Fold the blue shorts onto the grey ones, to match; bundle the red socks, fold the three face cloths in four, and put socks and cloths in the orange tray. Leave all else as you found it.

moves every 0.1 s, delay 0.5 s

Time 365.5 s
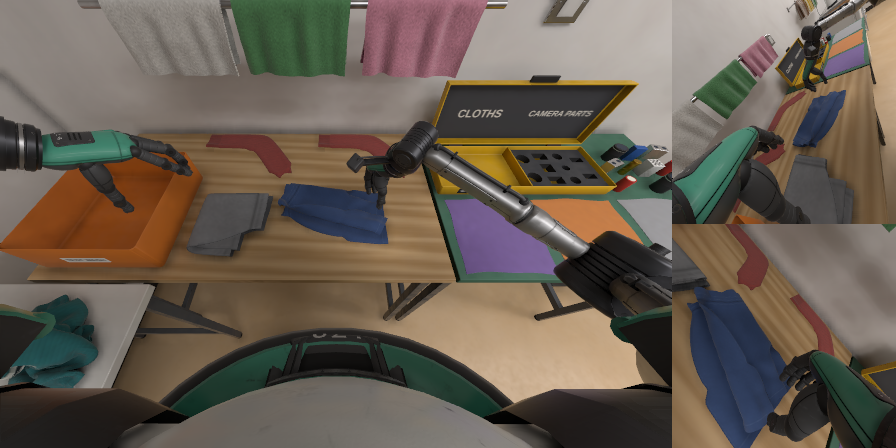C557 R527613345504599483476517596051t515514624i521580625m504580625r487580622l473582609e596572275 L421577320512599510425516436096t515512623i521395624m504394625r487393622l472396602e374514225 E500554

R500499500 L528517518498495503500
Ri500501500 L528518519497495503500
L529519519497495503500
L529520518497494504500
L529522517497494504500
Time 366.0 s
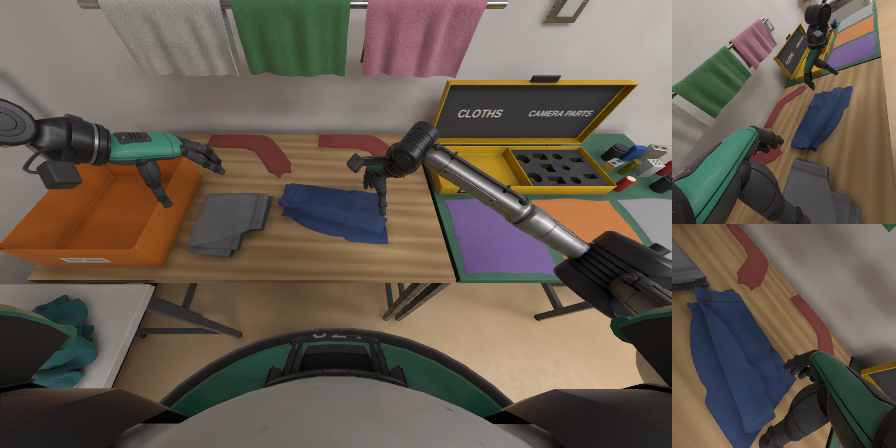C557 R527613345504599483476517596096t515489623i521605624m504605626r487604622l473601604e596572275 L433584328507600506429510431096t515512623i521395624m504394625r487393622l472396602e372528238 E500554

R500501499 L528522516497494504500
R500503500 L527523515497495503500
R500505500 L526524515497495503500
R500506500 L525524514497494503500
R500508499 L524524513497494503500
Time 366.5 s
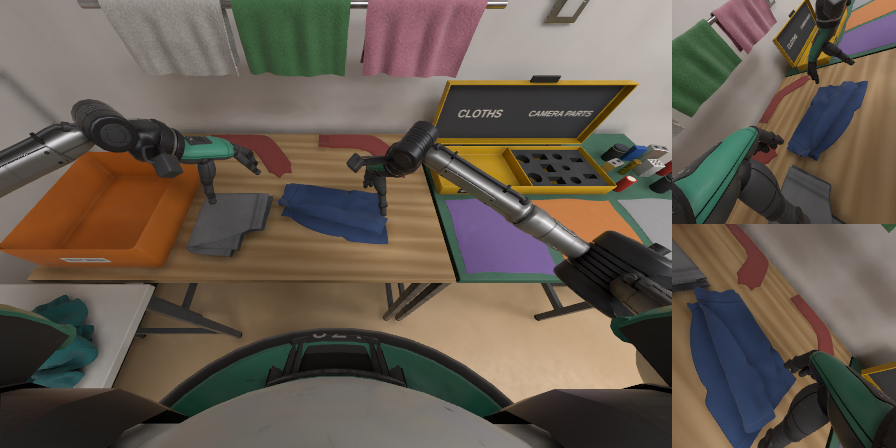C557 R527613345504599483476517596096t515488623i521604625m504607625r487607621l472604602e596572275 L448594338501600501436501423096t515512623i521395624m504394625r487393622l472396602e380551255 E500554

R500509499 L522523512497495503500
R500510499 L520522511497495503500
R500510500 L519521510497495502500
R500509500 L517520508497495502500
R500509500 L515518507498496501500
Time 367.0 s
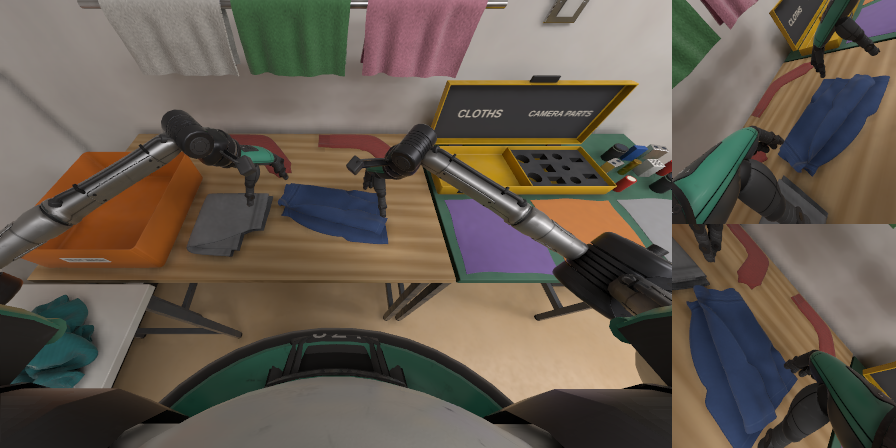C557 R527615345504599483476517596096t515488623i521604625m504607625r487607621l472604602e596573274 L462607346496600494445493417096t515512623i521395624m504394625r487393622l472396602e393564268 E500554

R500508500 L514517506498496501500
R500507499 L511515506498496501500
R500504499 L507508503
L502503501
hold
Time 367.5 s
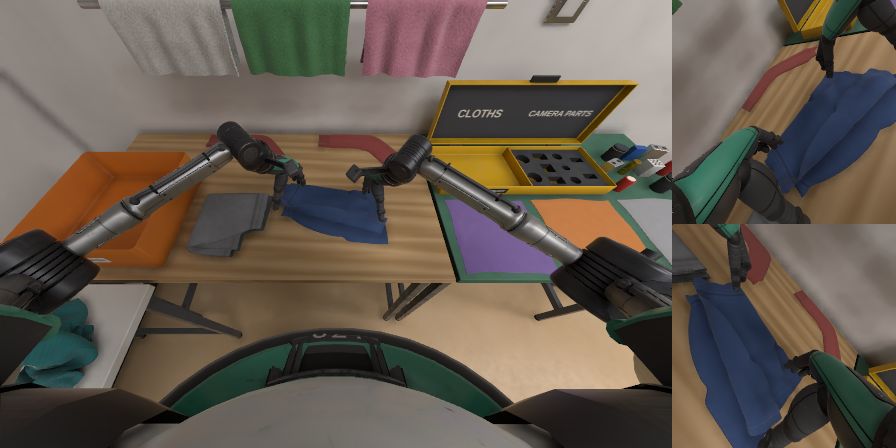C557 R527620345504599483476517596096t515488623i521604625m504607625r487607621l472604602e595574273 L472618351493599487453485413096t515512623i521395624m504394625r487393622l472396602e405571276 E500554

hold
hold
hold
hold
hold
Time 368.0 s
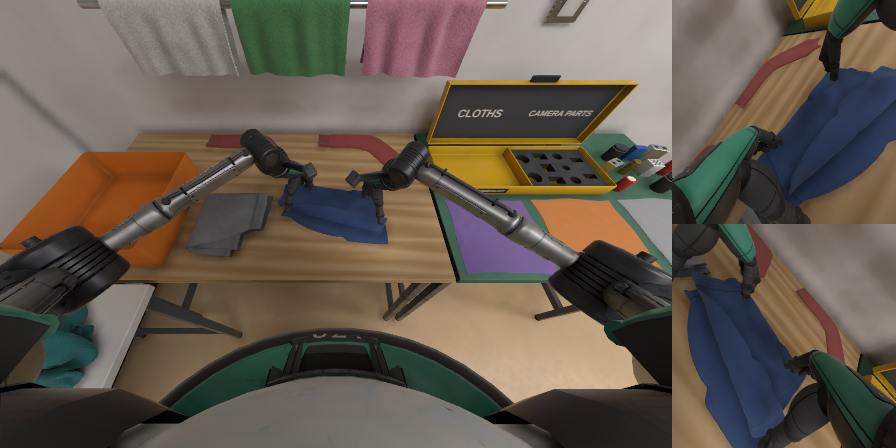C557 R527623345504599483476517596096t515488623i521604625m504607625r487607621l472604602e595575273 L476623353493598484457483411096t515512623i521395624m504394625r487393622l472396602e409573278 E500554

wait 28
R501500500 L500500499
R501502499500501500500 L502502497500499500500
R501505498500502500500 L504504495500498500500
R501507496500503500500 L505506494500497500500
R501507496500504500500 L504506494501496501500
R501507496500504500500 L504507494500496501500
R501507497500503500500 L505507494500497500500
R501507497500502499500 L504507495500498500500
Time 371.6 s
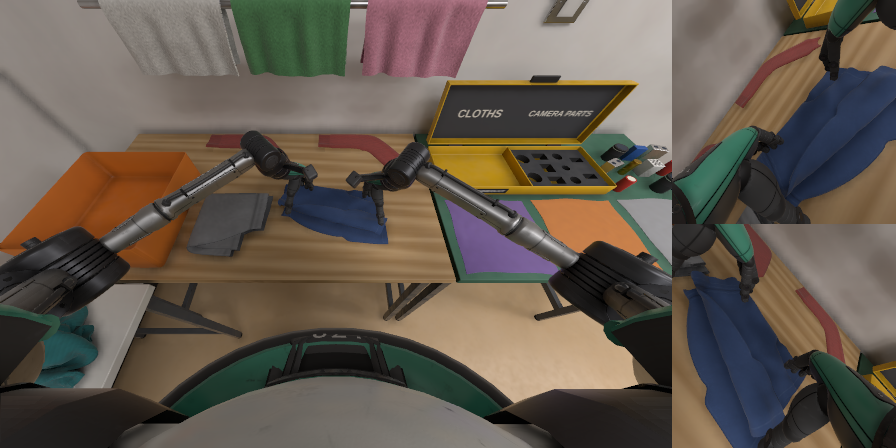C557 R527624345504599483477517596096t515488623i521604625m504607625r487607621l472604602e595575272 L476624352493598484458483411096t515512623i521395624m504394625r487393622l472396602e409573277 E500554

R501507497500502499500 L503507496500498500500
R500507497 L501507497e499500500
R500506498 L500507497
R500506499 L500506499
R500506499 L501506499
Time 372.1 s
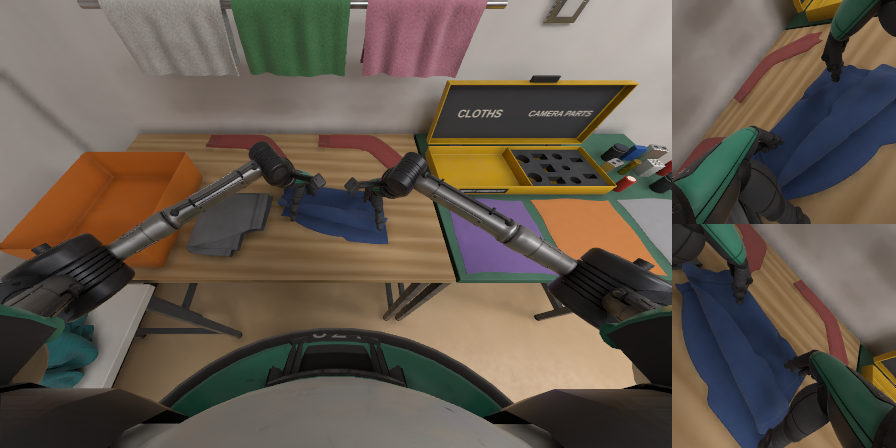C557 R528628343503598483483517597096t515488623i521604625m504607625r487607621l472604602e595577271 L479628349493598484464483408096t515512623i521395624m504394625r487393622l472396602e410575276 E500554

R500506499 L500505499
R500504499 L500504498
R500502498 L499502497
R500501496 L499501496
R499500493 L499500494
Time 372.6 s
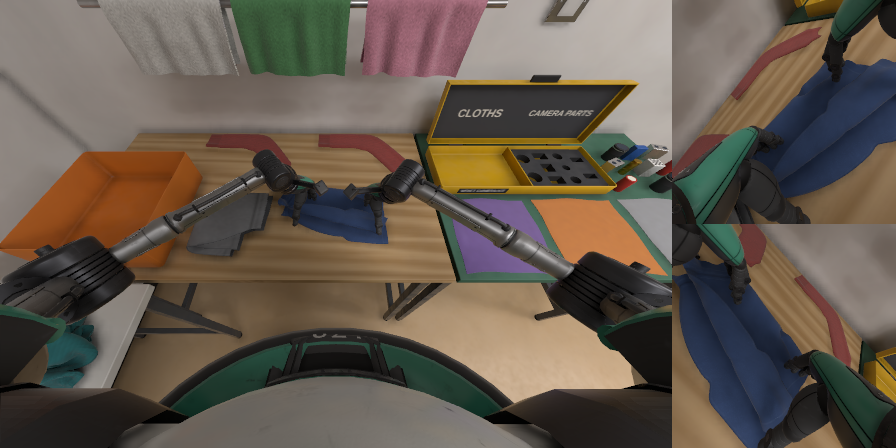C557 R528631342503598483484517597096t515488623i521604625m504607625r487607621l472604602e595578270 L479631348494598484465483408096t515512623i521395624m504394625r487393622l472396602e410576276 E500554

R499500491 L499500492
R499500490 L498500491
R498500490 L497500491
R498499489 L498500491
R498499489 L498500491
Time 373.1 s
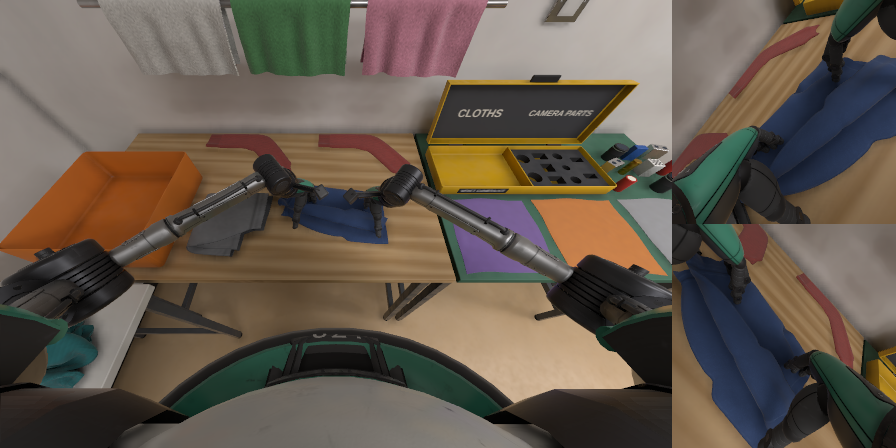C557 R528633340503598483484517597096t515488623i521604625m504607625r487607621l472604602e595579268 L479633346494598484465483408096t515512623i521395624m504394625r487393622l472396602e409576274 E500554

R498498489 L498499491
R498496488501500501500 L498498492501500500500
R499494488 L499498492502500499500
R499493488502500500500 L499498492502500499500
R498493489e506496497 L499498493
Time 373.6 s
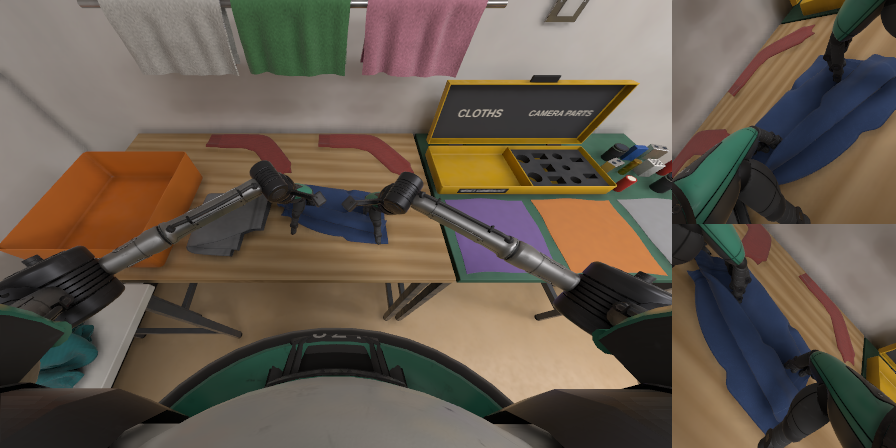C557 R527633335503599483484517597096t515488623i521604625m504607625r487607621l472604602e597579266 L478633341493599484465483408096t515512623i521395624m504394625r487393622l472396602e406576272 E500554

R498494489501500500500 L499497494501500499500
R498494490501500501500 L498498494
R498495489501500501500 L499499494502500500500
R499494490501500500500 L499498495
R499494491501500500500 L499498495501500499500
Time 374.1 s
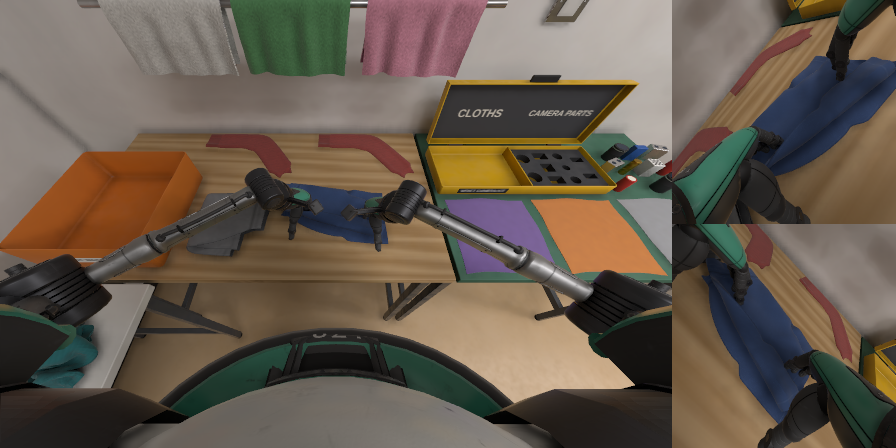C557 R526630329503599486484515598096t515488623i521604625m504607625r487607621l472604602e600579263 L477632337495599487465486408096t515512623i521395624m504394625r487393622l472396602e403576269 E500554

R499495492501500500500 L499499496
R499495492501500500500 L499499497501500500500
R498495492 L499499497
R498496493 L499499497501500500500
R499498496 L500499498
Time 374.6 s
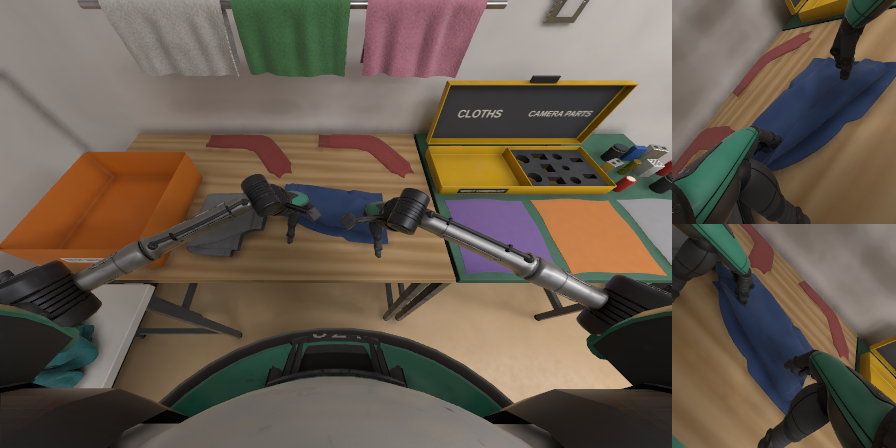C557 R525627324502599488484512598096t515488623i521604625m504607625r487607621l472604602e602578261 L476631335496599489465488407096t515512623i521395624m504394625r487393622l472396602e401576266 E500554

hold
hold
R500499500501500500500
R500499500
R500500500500500500500
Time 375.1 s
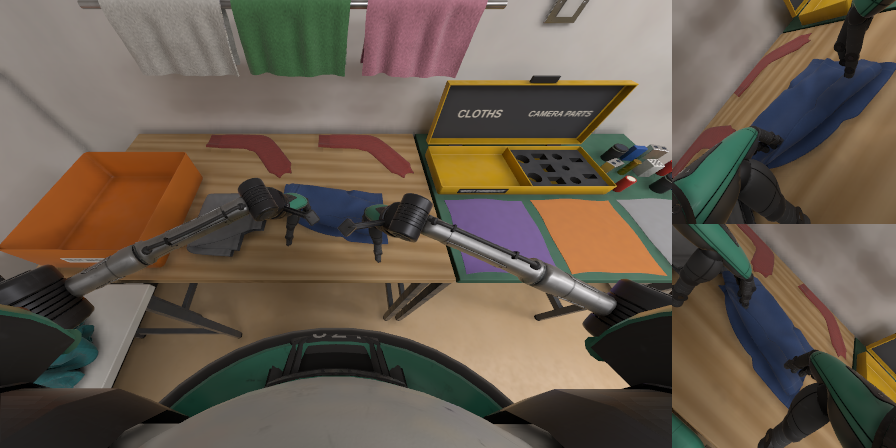C557 R525625320502599489484511598096t515488623i521604625m504607625r487607621l472604602e603578260 L476631333496599491465490407096t515512623i521395624m504394625r487393622l472396602e400576265 E500554

R500500500
hold
hold
hold
hold
hold
